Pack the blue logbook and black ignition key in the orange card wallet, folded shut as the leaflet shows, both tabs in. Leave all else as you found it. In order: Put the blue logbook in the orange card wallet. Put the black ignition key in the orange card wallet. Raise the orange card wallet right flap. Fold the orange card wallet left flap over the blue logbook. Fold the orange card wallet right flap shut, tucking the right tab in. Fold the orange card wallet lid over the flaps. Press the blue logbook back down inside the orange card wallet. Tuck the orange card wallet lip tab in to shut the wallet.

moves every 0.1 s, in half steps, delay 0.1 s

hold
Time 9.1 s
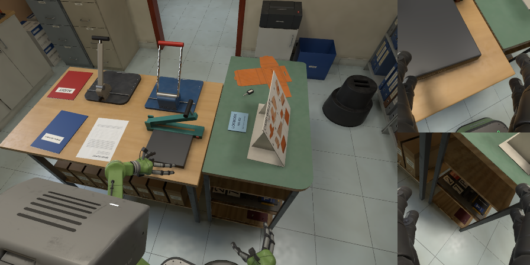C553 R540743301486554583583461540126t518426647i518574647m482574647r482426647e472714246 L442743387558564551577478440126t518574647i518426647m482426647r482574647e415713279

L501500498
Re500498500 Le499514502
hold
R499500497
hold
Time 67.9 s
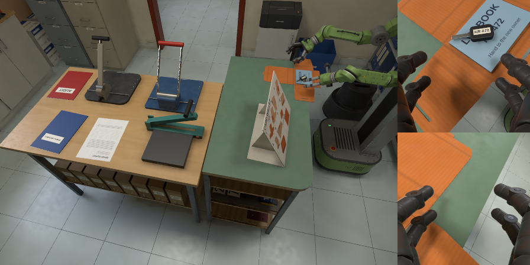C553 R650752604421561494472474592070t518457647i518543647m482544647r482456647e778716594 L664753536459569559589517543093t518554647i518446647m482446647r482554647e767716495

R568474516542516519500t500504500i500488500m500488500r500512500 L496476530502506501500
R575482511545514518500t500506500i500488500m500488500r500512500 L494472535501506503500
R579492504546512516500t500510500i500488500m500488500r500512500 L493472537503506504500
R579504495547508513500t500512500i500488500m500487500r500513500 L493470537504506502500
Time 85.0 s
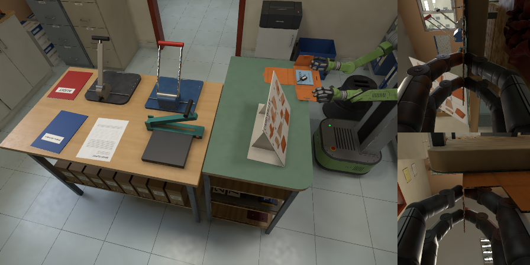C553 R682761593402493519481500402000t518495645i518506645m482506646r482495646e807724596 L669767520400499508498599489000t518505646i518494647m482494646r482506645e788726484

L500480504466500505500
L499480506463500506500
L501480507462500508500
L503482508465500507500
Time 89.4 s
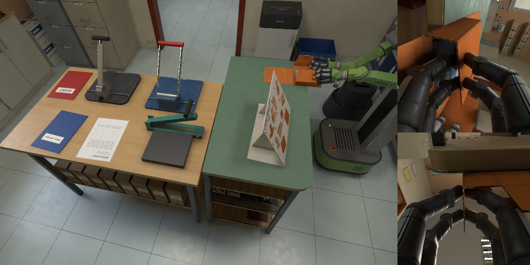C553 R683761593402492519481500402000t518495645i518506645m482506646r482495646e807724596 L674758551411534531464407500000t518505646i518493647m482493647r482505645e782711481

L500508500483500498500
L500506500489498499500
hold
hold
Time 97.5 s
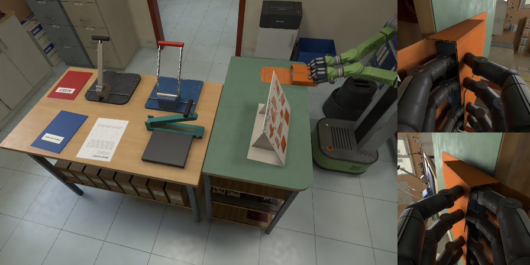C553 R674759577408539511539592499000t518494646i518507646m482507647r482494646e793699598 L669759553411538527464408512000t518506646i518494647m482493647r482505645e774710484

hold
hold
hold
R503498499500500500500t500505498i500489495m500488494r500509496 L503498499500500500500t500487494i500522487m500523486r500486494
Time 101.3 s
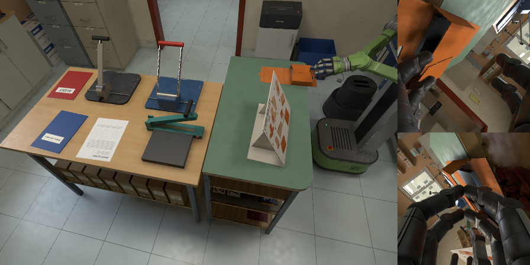C553 R683757574406531514516578439000t518495646i518507646m482506647r482494647e800708606 L671745549411539524455433441079t518548647i518453647m482453647r482547647e778709479

R503498495467514508500 L458478490554482487500
R503496495467514508500m500493497r500507497 L460478491552484486500
R504496496466514510500 L461478489553484484500
R503498495466516510500t500503499m500494497r500506497 L459480488553484484500
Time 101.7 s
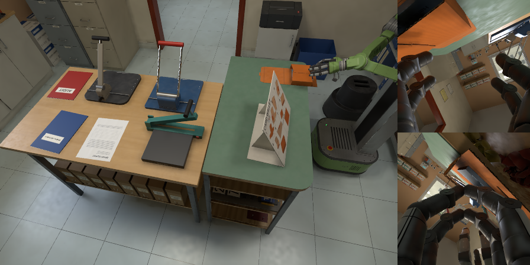C553 R684756573406529517504561421000t518495646i518507647m482506648r482494647e799710607 L662741547412539528458466416079t518548647i518453647m482453647r482547647e778709484

R503498495466516510500i500496498 L458478490551486483500
R503496495466514510500 L458480490549490482500
R503498495467514508500t500503498 L458482490550490480500
R503498495467514508500 L456484489553490480500
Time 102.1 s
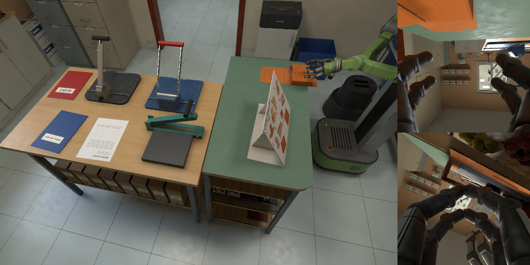C553 R684756572406527520493542410000t518495647i518507646m482506647r482494647e798712607 L654737545414538534464500407079t518548647i518453647m482453647r482547647e776708488

R504498496466516510500 L455486491551492479500
R504496496466516510500m500495497r500505497 L455486491549496478500
R503496495466514510500 L454490493548496475500
R500500496469514509500t500502499 L454494493549498473500
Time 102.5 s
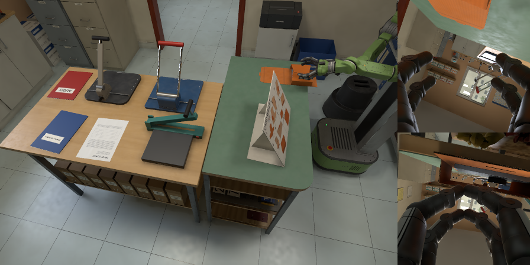C553 R685755571406526524480518404000t518494646i518507646m482506647r482494647e796713606 L644735544418538543472539413079t518548647i518453647m482453647r482547647e770708494

R489510495474512507500 L454496495547500472500
R479522496482508504500 L452498494548500471500
R474524498 L454502495547502468500
R476524499 L454506495544504466500
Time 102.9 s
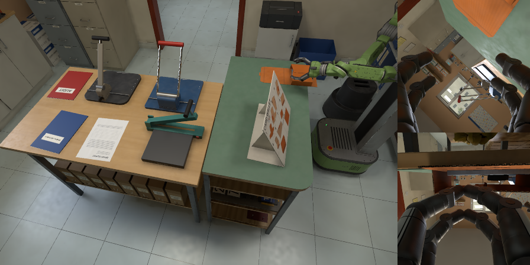C553 R681759571407526526473500404000t518494646i518507646m482506647r482494646e793716603 L633735543427536558486575435079t518548647i518453647m482453647r482547647e755710497

R485514499m500496498r500504498 L454506495540504464500
L454508495538506465500
L454506497534506468500
L454506497528506471500
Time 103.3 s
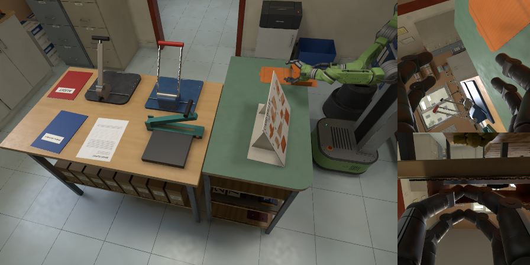C553 R679761570407526526473501404000t518494646i518507646m482506646r482494646e792717601 L623736542438535571505591460079t518548647i518453647m482453647r482547647e738708497

L457508496522506475500
R503500499 L462508496514506480500
L465506498509504487500
L471502499504502491500
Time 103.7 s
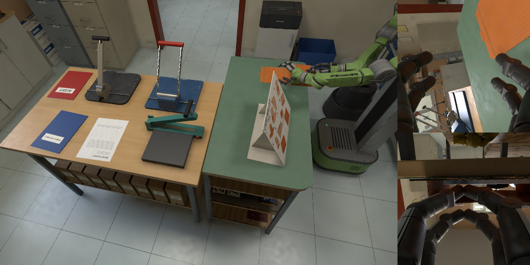C553 R679761570407526526473501404000t518494646i518507646m482506646r482494646e792717601 L614738542446534577518594471079t518548647i518453647m482453647r482547647e724705495

L479502498502500496500
L485502499
L491502500
Rm500496498 L493498501
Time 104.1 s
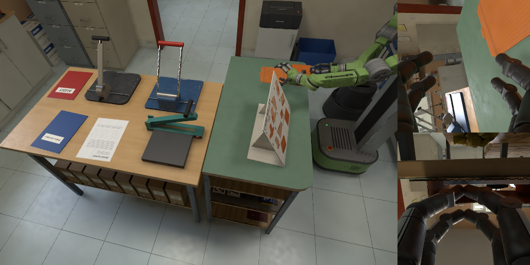C553 R679761570407526526473501404000t518494646i518507646m482506646r482494646e792717601 L610739542447534578519594472079t518548647i518453647m482453647r482547647e719703495

hold
hold
Ri500497498r500503498
hold
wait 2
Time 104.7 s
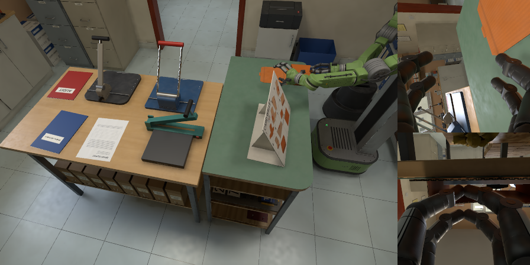C553 R679761570407526526473501404000t518494646i518507646m482506646r482493646e792717601 L609739542447534578519594472079t518548647i518453647m482453647r482547647e719703495

hold
R504498502
hold
L504498502
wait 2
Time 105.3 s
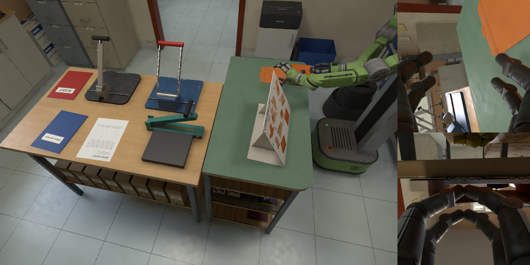C553 R680761570407526526473501404000t518494646i518507646m482506646r482493646e792717602 L610739542447534578519594472079t518548647i518453647m482453647r482547647e719703495

R500504500497500501500 L500514504
R500508500 L498532508
R499510502 L496544512
R499510502 L495548513
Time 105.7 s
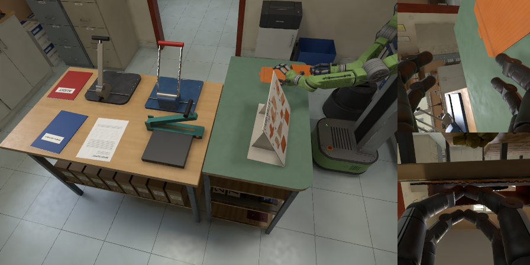C553 R679762571407526526473499404000t518494646i518507646m482506646r482493646e792718601 L609745543447534578519594472079t518548647i518453647m482453647r482547647e717704496

R500510500 L498546513
R502510501t500512494i500483492m500483491r500518491 L499538511
Rt500523486i500469480m500468478r500532479 L499522506
Rt500529480i500460470m500460468r500541468 L500508504
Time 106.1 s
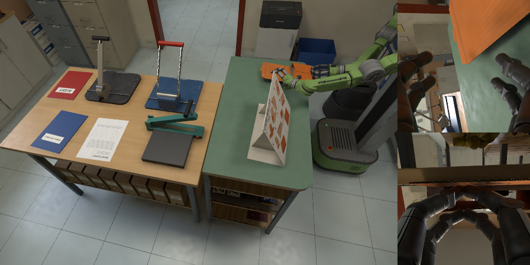C553 R679764570407526526473499404000t518496645i518506645m482505645r482495645e791718601 L608753545447534578519594472079t518548647i518453647m482453647r482547647e714705497

Rm500460468r500540469 L500500513
R504502502m500460469 L500498527
L498498539
Rm500459469r500540469 L496500543
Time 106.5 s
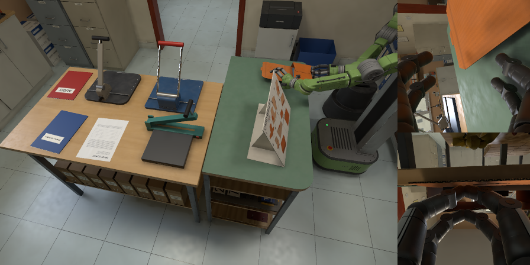C553 R679763570407526526473499404000t518497645i518506645m482505645r482496645e791718601 L607753550447534578519594472079t518548647i518453647m482453647r482547647e713705499

L496500543
L496500534
R504498500502500505500t500528481m500458468r500541469 L499498520
R505492498504500513500
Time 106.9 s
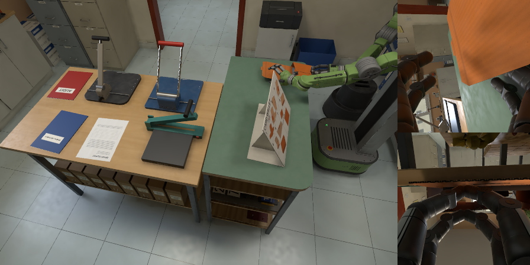C553 R679764570407525526473499404000t518497645i518506645m482505645r482496645e791718601 L606753557447534578519594471079t518548647i518453647m482453647r482547647e712705501

R502486496506500523500t500522486i500467478m500465476r500534477
R499484493508500529500t500516491i500475486m500473484r500526484
R492486494508500529500t500509495i500485492m500483490r500517491
R482488495506500523500t500502498i500495497m500493496r500507496 L502498501
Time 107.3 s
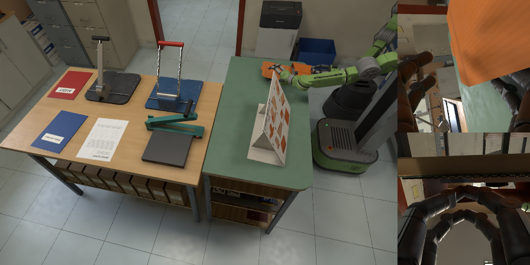C553 R678760569404506527473499404000t518496645i518506645m482505646r482495646e789721599 L606754557447534578519594471079t518548647i518453647m482453647r482547647e712705501

R467494503t500499499i500500499m500497498r500502498
R453498508t500499499m500497498
R448498510502500501500i500499500
R450498511500500500500r500503499 Lt500499500
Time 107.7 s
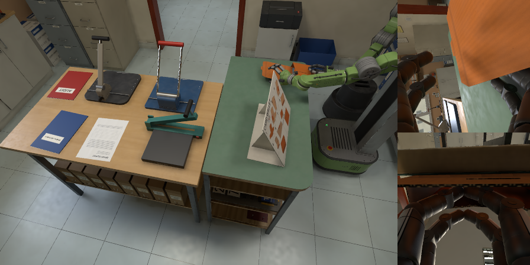C553 R669759570404500527473500404000t518493645i518507645m482506646r482494645e784723594 L606754557447534578519594471079t518548647i518453647m482453647r482547647e712705501

R464502509497500492500t500512494i500483492m500482490r500518490
R482504504496500487500t500498501i500502502m500502501r500498501
R495504502496500485500t500498502i500501502m500502501r500498501
R499506502496500485500r500499502
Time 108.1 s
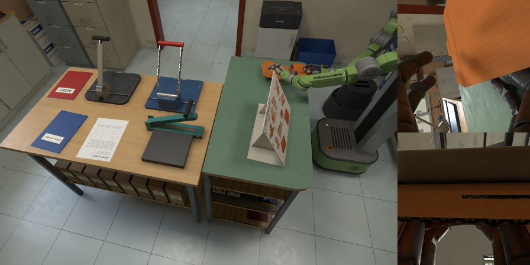C553 R664760572404507527473499404000t518492645i518507646m482507646r482493646e782722593 L606754557447534578519594472079t518548647i518453647m482453647r482547647e712705501

R499504502496500489500t500501501i500499501m500499501
R502504501m500499500r500501500
Rt501512494i500482490m500482490r500518490
Rt501523485i500467477m500467477r500533477
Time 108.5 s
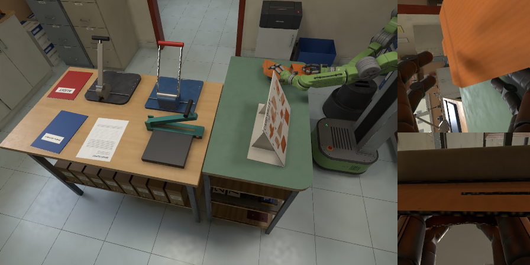C553 R663760572404512527473499404000t518493646i518505646m482506646r482494646e782721593 L606754557447534578519594472079t518548647i518453647m482453647r482547647e712705501

R502504501t501529479i500459467m500460468r500540468 L502494501
Rt500528481i500461469m500461470r500539470 L503476499
L504454500
Ri500460469 L506430501
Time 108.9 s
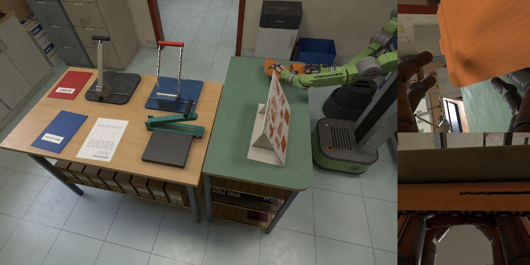C553 R663760571404512527473499404000t518495645i518504645m482504645r482495645e782721593 L606749557447534577519594472079t518548647i518453647m482453647r482547647e713704501

Re500502500 L512416499e523478498
L526412497
L544420493
L561430490501502498500
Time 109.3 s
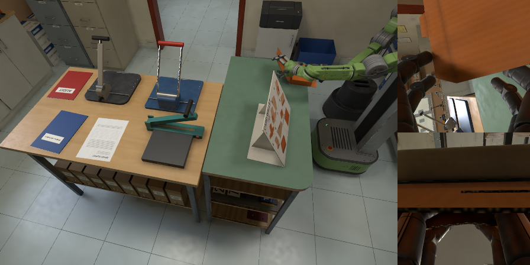C553 R663760572404512527473499404000t518495645i518504645m482504645r482495645e782721593 L611732556447535577519594471079t518548647i518453647m482453647r482547647e721701500

L572440489501506498500
L579458490497514496500
L581474494493524496500
L578492501484530492500
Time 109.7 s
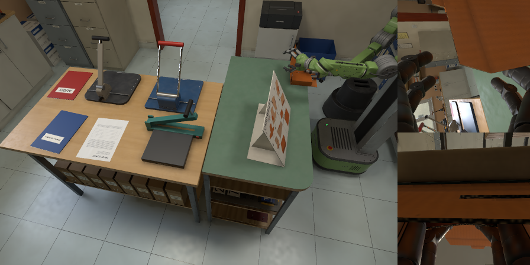C553 R663761572404512527473499404000t518495645i518504645m482504645r482495645e782721593 L627723554454537581518593467079t518547647i518453647m482453647r482547647e733701498

L571510506477534488500
L562526511471534487500
L554538518466532487500
L545546522464526486500
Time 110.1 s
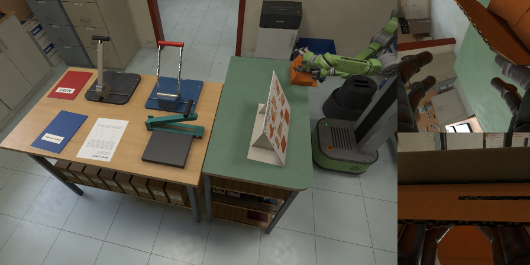C553 R663761571404512527473499404000t518495645i518504645m482504645r482495645e782721593 L641728556476556579515583446078t518547647i518453647m482453647r482547647e733698499

L537550525463520488500
L528546525471510492500
L519536521479502494500
L511522514491496491500t501502500
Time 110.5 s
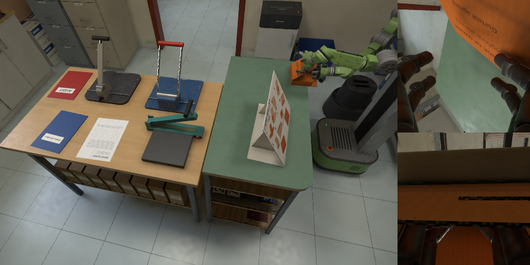C553 R663761572404512527473499404000t518495645i518504645m482504645r482495645e782721593 L647737560486573567515568428077t518546647i518453647m482453647r482547647e731696503

L504508511500490487500
L501504512505480478500
L501504516507472468500t500502500
L504510520508468462500
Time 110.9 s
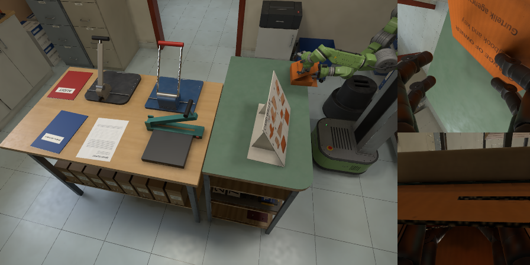C553 R663761572404512527473499404000t518495645i518504645m482504645r482495645e782721593 L647739563490574567535565433078t519547647i518453647m482453647r482547647e729695504

L504514520508466462500t500503500
L502514519508466462500
L498510517511466461500
L497508514509466460500
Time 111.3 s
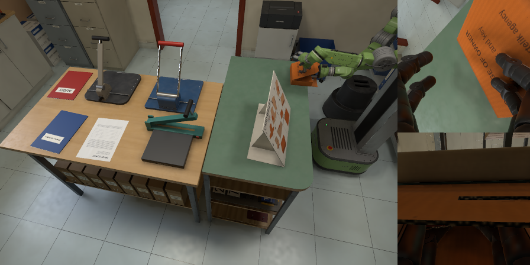C553 R663761572404512527473499404000t518495645i518504645m482504645r482495645e782721593 L647742567494572569567554449080t519549647i518453647m482453647r482546646e725693505

L497508514509464460500t499500500
L499508515509464460500t500499500
L501510512509466460500r500503500
L501508512510466462500t500499500
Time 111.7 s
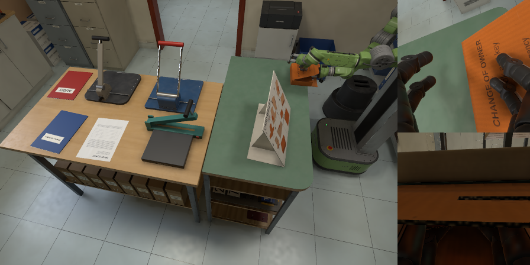C553 R663761572404512527473499404000t518495645i518504645m482504645r482495645e782721593 L646743570497569572590533472080t519549647i518453647m482453647r482545646e722691506

L504508511510464462500r500504500e497508501
Re500498500 L506508510509464460500e500512500
L507510508509466460500r500504500e503516499
L507510508510468462500r500504500
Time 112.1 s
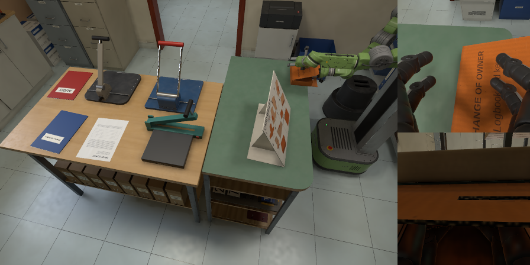C553 R663761572404512527473499404000t518495645i518504645m482504645r482495645e782721593 L647745572498565576599509495080t518548647i518453647m482453647r482547646e722692506

L509512509508470466500
L510508507506476474500
L509506504505484482500
L505502503502492492500
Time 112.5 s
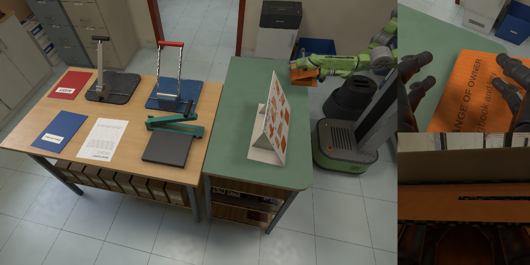C553 R663761572404512527473499404000t518495645i518504645m482504645r482495645e782722593 L649747574497562579598485515080t518548647i518453647m482453647r482549646e724693506

hold
hold
hold
R504498502504500506500 Lr500500501
R509496500504500511500
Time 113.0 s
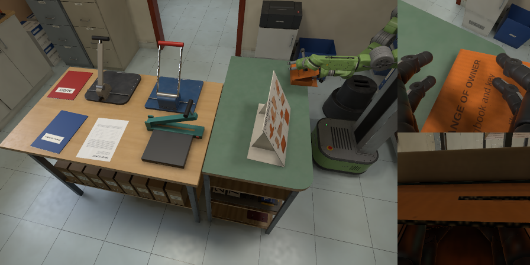C553 R663761572404512527473499404000t518495645i518504645m482504645r482495645e782722593 L648747574497561579597484517080t518548647i518453647m482453647r482549646e724693506

R534494495504500511500 L503500499
R560494488501500507500t500525484i500463473m500464474r500536474 Lr500499500
R576496487t500526483i500462471m500463472r500537472
R579496486t500527482i500460469m500461471r500539471 L502500501r500498500
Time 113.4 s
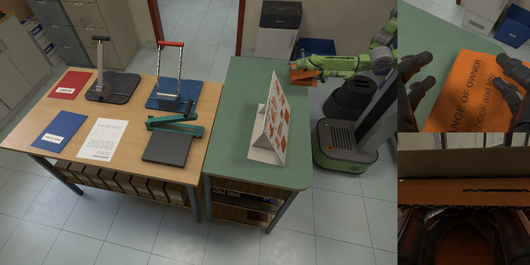C553 R671760570404506527473499404000t518495645i518504645m482504645r482495645e787722597 L648747574497561579597484517079t518548647i518453647m482453647r482549647e724693506

R579496486 L502508501
R575498484502502501500 L503516499r500498500
R555496476511504496500r500539470 L503522499
R532492467521508488500t501525484i500463472m500465473r500536473 L503522499
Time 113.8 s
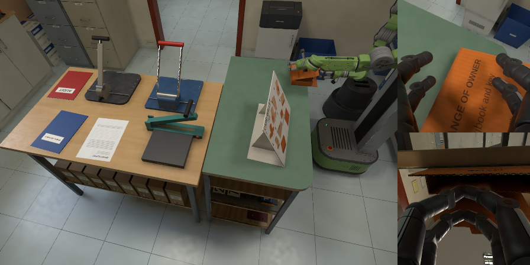C553 R687759567404506527472501404000t518495645i518504645m482504645r482495645e790721603 L649750574497561579597484516079t518548647i518453647m482453647r482549647e724694506

R507488454533512483500t501518489i500471481m500472482r500528482e464494460 L503520499e500506500
R493486447539516480500t500512493i500480488m500481488r500520488 L503520499r500498499e497510501
R489486452538516479500t500505497i500489495m500491495r500510495
R489488459532514480500t500498499i500499499m500500499r500500499
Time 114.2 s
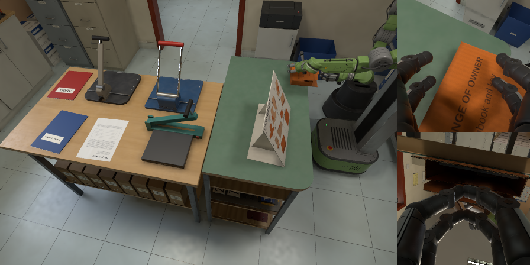C553 R688757558408510538466527410000t518494645i518504645m482505645r482495645e782721593 L649754574497561579597484516079t518548647i518453647m482453647r482548646e723696506

R493490470523510485500t500499499i500500499m500500499 L503500499r500498500
R496494480516506490500t500500499r500500499
R500498491i500499500
R499498497501502498500t500506498i500492496m500492496r500508496
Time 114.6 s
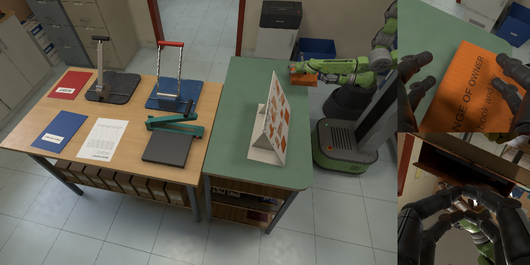C553 R687756553412512545464544418000t518492645i518506645m482507645r482493645e778720586 L649754574497561579597484517079t518548647i518453647m482453647r482548646e724696506

Rt500517491i500476485m500476485r500524485
R502498501500500500500t500520488i500472480m500472481r500529481 Lr500498501
Rt500512493i500481489m500481489r500519489
R500498500503502499500t500505497i500491496m500491496r500509496 L507500499
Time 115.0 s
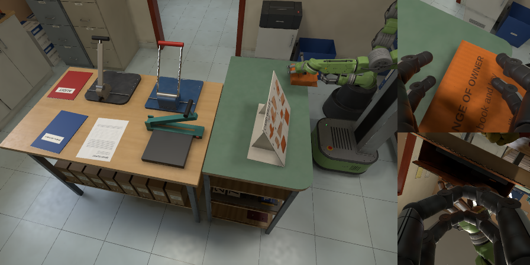C553 R687756553412512546464544418000t518494644i518504644m482505643r482495644e778720586 L649754574497561579597484517079t518548647i518453647m482453647r482548646e723696506

R497498501506506496500t500497501i500501501m500502501r500499501 L511500501
R496498503506508496500i500502501m500502501r500498501 L515502501
R498498504506508496500t500498500 L513504500r500501500
Rt500504497i500494496m500493496r500507496 L511506501r500503500
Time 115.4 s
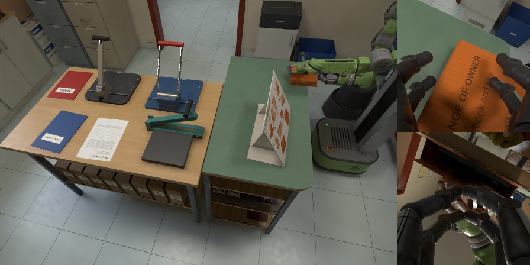C553 R686755553414512550461549422000t518491645i518506645m482507645r482492645e776720583 L651754573496561579597484517079t518548647i518453647m482453647r482544647e725696506

Rt500517490i500477485m500478485r500523485 L508508502r500504500
Rt500526483i500465472m500466472r500535472 Lr500505500
Rt500520488i500472480m500473480r500528480 L506508501r500506500
Rt500513493i500481488m500482489r500518488 Lr500507501
Rt500505497i500490495m500491496r500509495 Lr500508501
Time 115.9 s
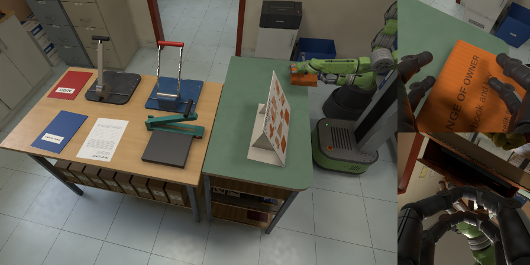C553 R686755553415512551461549422000t518493643i518504643m482505642r482494642e776720583 L651754573497561579597484517080t518548647i518453647m482452647r482545647e725696506

Rt500499501i500500501m500501501r500499501
Rt500496502i500504503m500505503r500496503 Lr500508500
Rt500496501i500504502r500497502
Rt500498500i500502501 Lr500507500
Rt500508496i500488493m500489494r500512494 Lr500506500
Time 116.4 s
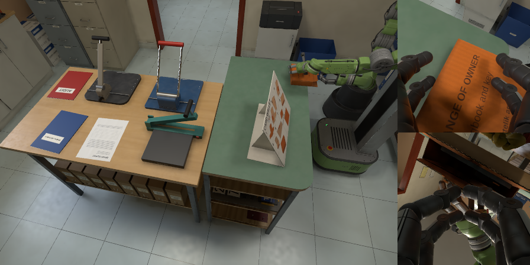C553 R686755553415512551461549422002t518489644i518507646m482509645r482491645e776720583 L651754573497561579597484517080t518548647i518453647m482452647r482548647e725696506

Rt500482502i500514501m500517502r500483502
Rt500481503i500514502m500517503r500483503
Rt500483503i500515503m500517503r500483503 L506506501r500504500
Rt500495501i500513502m500510501r500490501 Lr500503500
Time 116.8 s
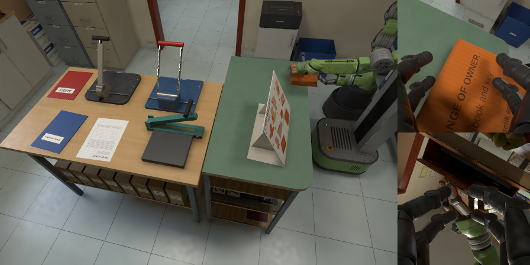C553 R686755553415512551461549422028t518473646i518517646m482522646r482478646e776720583 L651754573497561579597484517079t518548647i518453647m482452647r482549647e725696506

Rt500501500m500505500r500495500
Ri500506500m500502500r500498500
Lr500502500
Rm500499500r500501500 Lm500500499
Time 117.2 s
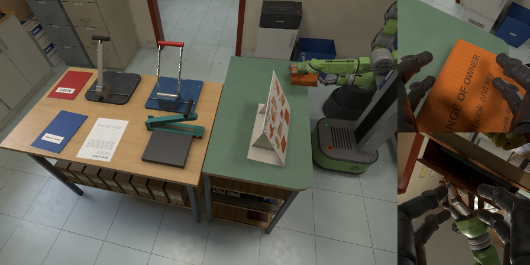C553 R686755553415512551461549422035t518474646i518526647m482526646r482474646e776720583 L651754574497561579597484517079t518548647i518453647m482452646r482549646e725696506

hold
Ri500499500 Lr500501500
Rt500501500m500499500
Rr500501500
Lr500501500
R493500501500504500500 Lr500500501
R480498504503510499500 Lm500501501
R475496505499510502500
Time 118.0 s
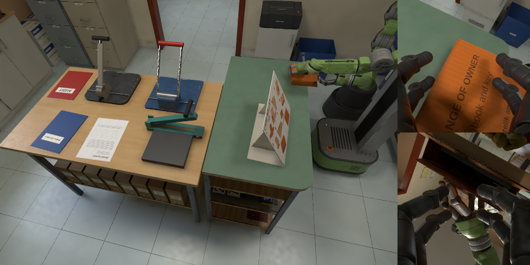C553 R684755554417512554458550424034t518475646i518525647m482525646r482475646e775720581 L651754574497561579597484517079t518548647i518453647m482452646r482549647e725696506

R475496505491504504500 Lr500499500
R484498505487502509500
R496498503484502510500
R504500502483504512500
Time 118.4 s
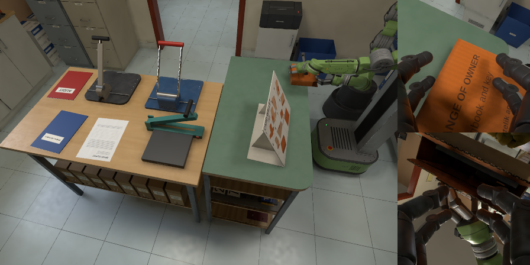C553 R680755555418512555454541422034t518475646i518525647m482525646r482475646e773720579 L651754574497561579597483517079t518548647i518453647m482452647r482549646e726696506

R506502501483504512500 Lr500498501
R504502502479504514500
R505502503474502516500t500501501 Lr500498501
R504504504473500518500
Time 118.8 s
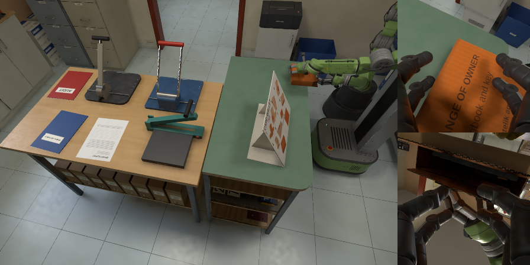C553 R681755555418512555448524418034t518474647i518525647m482525646r482475646e773720580 L651754573497561579597484517079t518548647i518453647m482452647r482549647e725696506

R504506504474494516500t501503501 Lm500501499r500497500
R503504504478488518500t502504500i500498499
R503504504483486521500i500497499 Lr500497500
R501504503489488517500t502504498
